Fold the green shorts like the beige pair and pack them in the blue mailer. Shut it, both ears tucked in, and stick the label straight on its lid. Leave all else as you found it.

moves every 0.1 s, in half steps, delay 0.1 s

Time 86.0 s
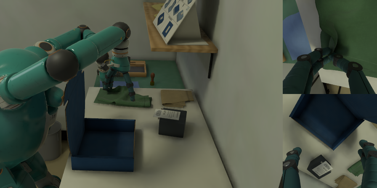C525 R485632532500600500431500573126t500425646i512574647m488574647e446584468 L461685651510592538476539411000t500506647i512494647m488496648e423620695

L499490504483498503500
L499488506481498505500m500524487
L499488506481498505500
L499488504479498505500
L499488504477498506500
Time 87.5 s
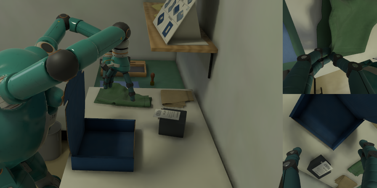C525 R485632532500600500431500573126t500425646i512574647m488574647e446584468 L457679655495595469483469407000t500505646i512494647m488496648e394606701

L492500511469496505500
L492502511471496505500
L492502509473496505500
L493504507473496505500
L495506507473498503500
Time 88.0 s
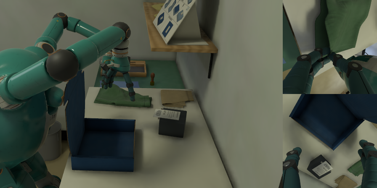C525 R485632532500600500431500573126t500425646i512574647m488574647e446584468 L455679657492582444489443418000t500505646i512494647m488496648e391606701

L495506507473498502500
L495508505475498502500
L495510505477498502500
L495510505479498505500
L495508505481500503500
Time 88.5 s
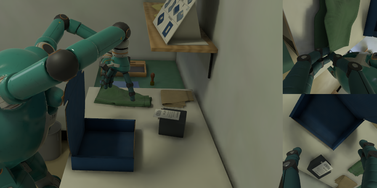C525 R485632532500600500431500573126t500425646i512574647m488574647e446584468 L454681659492567426492426434000t500505646i512494647m488495648e392608702

L497510504481500503500
L497510504481498503500
hold
L498502500496500499500
hold
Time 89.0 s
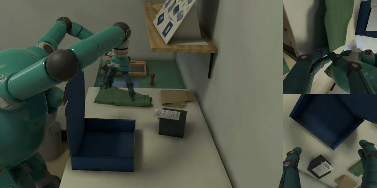C525 R485632532500600500431500573126t500425646i512574647m488574647e446584468 L453682659491557418494418443000t500504646i512494647m488495648e395611703

L500500500
hold
Lt500472483i500521489
R499498492500496500500 L500500502t500484490i500511493m500512492
R500498486500492500500 Lt500509498i500491499m500490498
R501498482500492500500 L499502504t500526499i500477499m500480498
R501498482500492500500 Lt500528500i500474500m500472499
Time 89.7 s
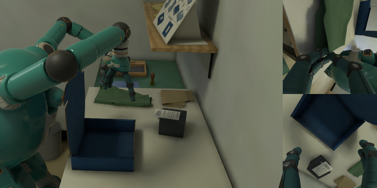C525 R485632530500600500429500570126t500425646i512574647m488574647e446584467 L453682659492557418494418443000t500507644i512491646m488492646e395611703

R501498482500492500500 L497500504t500523500
R501498480500492500500 L499498506t500510500i500491500m500488500
R501498480500490500500 L499496520502500500500i500494500m500494500
R501498480500490500500 L500492535504498501500i500495501m500495501
R501496480500490500500 L501488539506496501500
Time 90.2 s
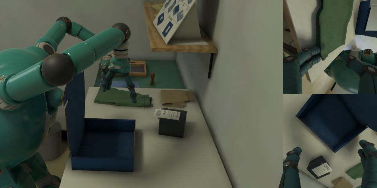C525 R485631524500600500423500564126t500425646i512574647m488574647e444586463 L453681663492558419494418443048t500533645i512469646m488469646e394611703

R500496478500490500500 L500484535506496501500i500500501m500499500
R500496476500488500500 L502484523506494499500i500501500m500501500
R502498476500488500500 L505484509508494499500
R502498476500488500500e488498488 L506484503512492500500
R502498474500488500500 L508482501514490500500i500501500
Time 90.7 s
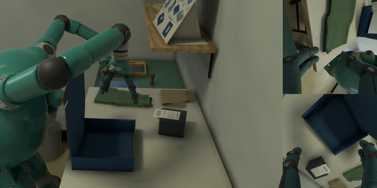C525 R485631518500600500416500555126t500425646i512574647m488574647e441587459 L454677669496563423497423437049t500533645i512467647m488468647e391607702

R500494474500488500500 L512480502516488501500
R501496472498488500500 L516480501518486503500
R503496472498486500500 L520478501522484504500
R503498472500486500500 L522478502524484502500
R501496472500486500500 L525478498526482502500
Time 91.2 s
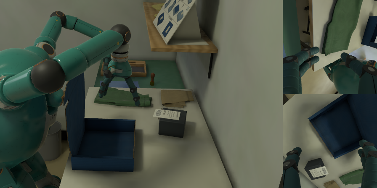C525 R486629510500600500410500544126t500425646i512574647m488574647e438588455 L458672670504576436508436424048t500533645i512468647m488468647e386602700

R501496472500486500500 L527478498526482502500
R501496472500488500500 L527478498526480502500
R501498472500488500500 L527480498524480504500
R501496472500486500500 L527480498522480504500
R503496472500486500500 L527482498522480504500
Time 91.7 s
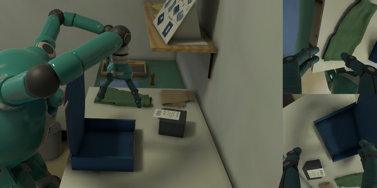C525 R486629502500600500405500532126t500425646i512574647m488574647e435590451 L466667670511590457524456414048t500533645i512468647m488468647e387601700

R502496474500488500500 L525482494519480505500
R502498474500488500500 L526484492517480505500
R502498474500488500500 L528484493517480507500
R500496476500488500500 L526484490515480509500
R500496478498488500500 L526486490515480509500
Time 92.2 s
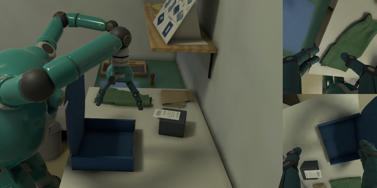C525 R487628495500600500402500520126t500425646i512574647m488574647e432591448 L473662669512596476542473413048t500533645i512468647m488468647e395606701

R502498478498490500500e489496494 L526488490513482508500e547518498
R502498478500490500500 L524490488513482508500e550516494
R501496480500490500500 L525488486513482508500e548514492
R501498480500492500500 L523492486510482510500e550518490
R501496480500492500500 L522490488509484510500e549516488
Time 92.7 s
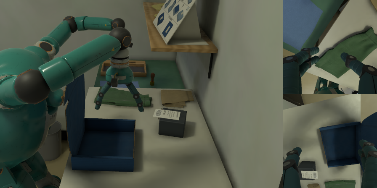C525 R487627489500600500401500510126t500425646i512574647m488574647e430592446 L480659666508599490559488420048t500533645i512468647m488468647e409611699

R501498482500490500500 L522492490509484508500
R501498482500490500500 L522492490509484508500
R501498482500492500500 L520492487509484508500
R501498484500494500500 L518494489507486507500
R500500490500496500500 L511496494505492505500
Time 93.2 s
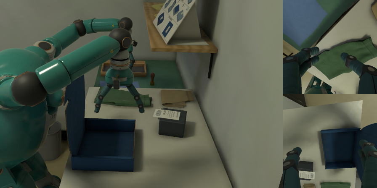C525 R487626484500600500400500502126t500425646i512574647m488574647e428593444 L486656663501600499571499430048t500533645i512468647m488468647e421614695

hold
L500500500
hold
hold
B500498500
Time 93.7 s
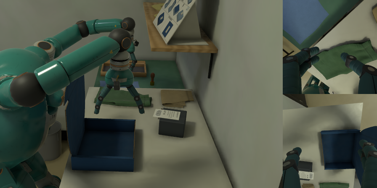C525 R487626483500600500400500501126t500425646i512574647m488574647e428593444 L487656663499600501573501431048t500533645i512468647m488468647e422614694

B500496500
B500496500
hold
hold
B500500500
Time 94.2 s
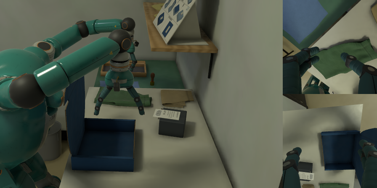C525 R487626481500600500400500501126t500425646i512574647m488574647e428593443 L487656661499600501573501431048t500533645i512468647m488468647e422614693

B500499500
hold
R500500498 B500498500
B500497500
hold
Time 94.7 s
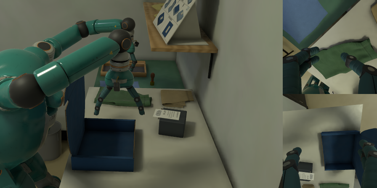C525 R487626481500600500400500501126t500425646i512574647m488574647e428593442 L487656661499600501573501431048t500533645i512468647m488468647e422614693

B500498500
B500497500
B500496500
B500496500
B500496500
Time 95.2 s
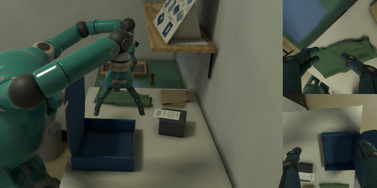C525 R487626479500600500400500501126t500425646i512574647m488574647e428593440 L487656659499600501573501431048t500533645i512468647m488468647e422614691

B500496500
B500496500
B500496500
B500495500
B500495500
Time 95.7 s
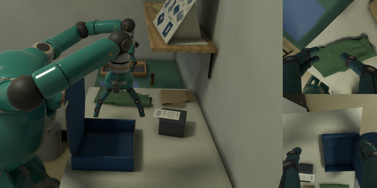C525 R487626477500600500400500501126t500425646i512574647m488574647e428593439 L487656657499600501573501431048t500533645i512468647m488468647e422614689

B500495500
B500495500
B500495500
B500501500
hold
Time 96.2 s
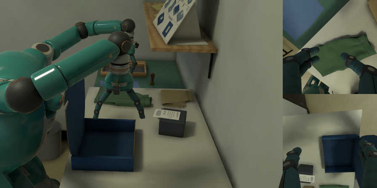C525 R487626474500600500400500501126t500425646i512574647m488574647e429593436 L487656654499600501573501431048t500533645i512468647m488468647e422614686

hold
hold
hold
hold
hold
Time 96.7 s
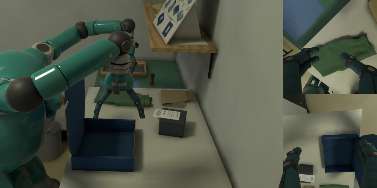C525 R487626475500600500400500501126t500425646i512574647m488574647e429593437 L487656655499600501573501431048t500533645i512468647m488468647e422614687

hold
hold
hold
hold
hold
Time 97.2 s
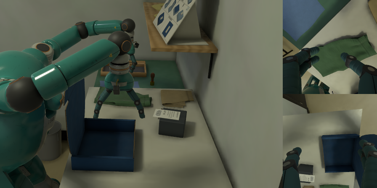C525 R487626475500600500400500501126t500425646i512574647m488574647e429593437 L487656655499600501573501431048t500533645i512468647m488468647e422614687

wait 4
B500502500
B500505500
B500506500
B500504500
B500498500 E499504
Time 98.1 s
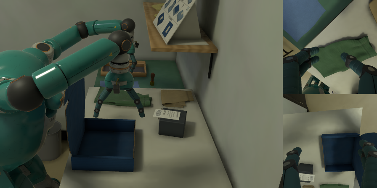C525 R487626477500600500400500501126t500425646i512574647m488574647e428593438 L487656657499600501573501431048t500533645i512468647m488468647e422614688

E494524
E486555
E478585
E474600
E476595
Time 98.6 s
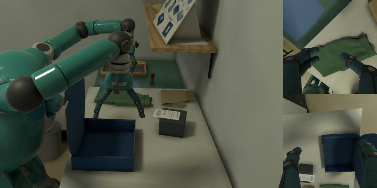C525 R487626476500600500400500501126t500425646i512574647m488574647e428593438 L487656656499600501573501431048t500533645i512468647m488468647e422614688

E483568
hold
hold
hold
hold
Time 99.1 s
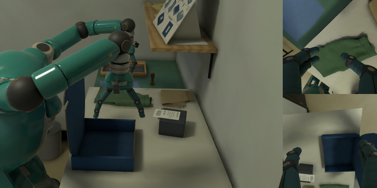C525 R487626476500600500400500501126t500425646i512574647m488574647e428593438 L487656656499600501573501431048t500533645i512468647m488468647e422614688

hold
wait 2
E509490
E531465
E560433
E584406
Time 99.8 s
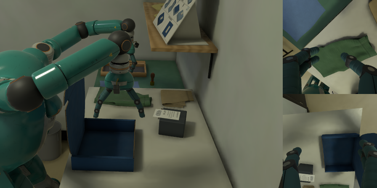C525 R487626476500600500400500501126t500425646i512574647m488574647e428593438 L487656656499600501573501431048t500533645i512468647m488468647e422614688

E594396
E585407
E559435
hold
hold
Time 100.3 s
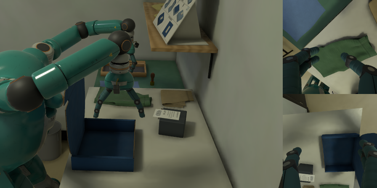C525 R487626476500600500400500501126t500425646i512574647m488574647e428593438 L487656656499600501573501431048t500533645i512468647m488468647e422614688

hold
hold
hold
hold
L504502482499494494500t500501500i500499500m500499500
L509504463497488489500
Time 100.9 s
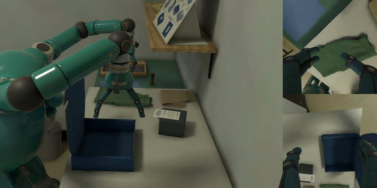C525 R487626476500600500400500501126t500425646i512574647m488574647e428593438 L487656656499600501573501431048t500533645i512468647m488468647e422614688

L511506455497486489500
L514508455497484489500
L515510453497482489500
L515512453498482492500
L518514452498482492500
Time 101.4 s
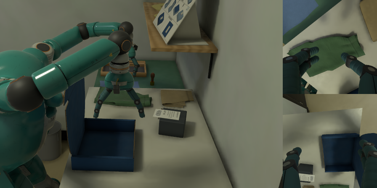C525 R487626476500600500400500501126t500425646i512574647m488574647e428593438 L491658644510599499582491444050t500534645i512468647m488467647e427616686

L519518453498480492500
L520520456497478493500
L522522457496478495500
L523524463498478496500
L524526468498478499500
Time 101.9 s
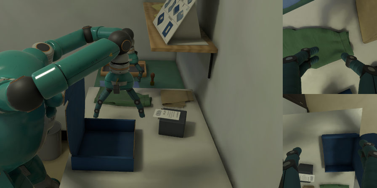C525 R487626476500600500400500501126t500425646i512574647m488574647e428593438 L497664631517599500591485461050t500534645i512468647m488467647e435620681

L523526474497478501500
L523526479497480501500
L522526483498482503500
L521526485499482506500
L520528487499482506500
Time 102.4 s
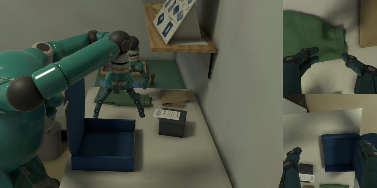C525 R487626476500600500400500501126t500425646i512574647m488574647e428593438 L503671625515599501597486480050t500534645i512468647m488467647e442624675

L520528491497484508500
L519528493496486510500
L517524496497488508500
L510514499500492504500
L503504499
